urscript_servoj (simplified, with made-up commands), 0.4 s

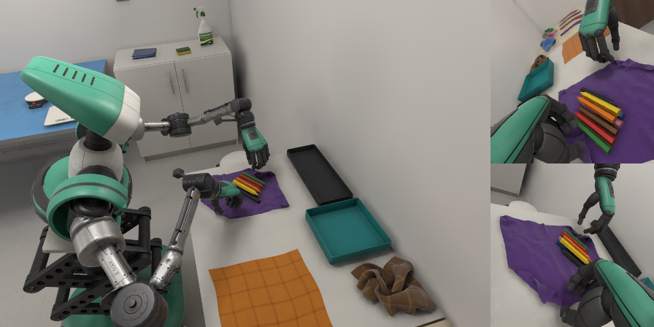R joints 85 69 -58 137 74 -68 27, 462 -127 50, 0 0 -100, 76 64 0, 26, tips 15 26 124, 21 68 125, 4 67 125, -13 68 122, -28 70 109. L joints 83 26 -43 87 82 -86 -31, 603 43 65, 0 -3 -100, -20 98 -3, 22, tips 15 -28 125, 21 -65 125, 4 -66 125, -13 -66 122, -27 -68 110. Torso joints 88. Base. Camera 399 -846 802, 15 77 -63, 97 -24 -5
right: servoj([1.4790, 1.2076, -1.0063, 2.3947, 1.2838, -1.1952, 0.4656])
right: rq_move(186)
right: set_thumb([0.015, 0.026, 0.124])
right: set_index([0.021, 0.068, 0.125])
right: set_middle([0.004, 0.067, 0.125])
right: set_ring([-0.013, 0.068, 0.122])
right: set_little([-0.028, 0.070, 0.109])
left: servoj([1.4492, 0.4594, -0.7519, 1.5105, 1.4280, -1.5059, -0.5473])
left: rq_move(196)
left: set_thumb([0.015, -0.028, 0.125])
left: set_index([0.021, -0.065, 0.125])
left: set_middle([0.004, -0.066, 0.125])
left: set_ring([-0.013, -0.066, 0.122])
left: set_little([-0.027, -0.068, 0.110])
set_torso([0.088])
set_base([0.000, 0.000, 0.0000])

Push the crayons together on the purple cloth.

right: servoj([1.4786, 1.2082, -1.0061, 2.3946, 1.2847, -1.1941, 0.4653])
right: set_thumb([0.015, 0.027, 0.124])
left: servoj([1.4769, 0.3693, -0.7792, 1.3030, 1.4050, -1.4645, -0.6941])
left: set_index([0.021, -0.066, 0.125])
set_base([0.000, 0.000, -0.0001])
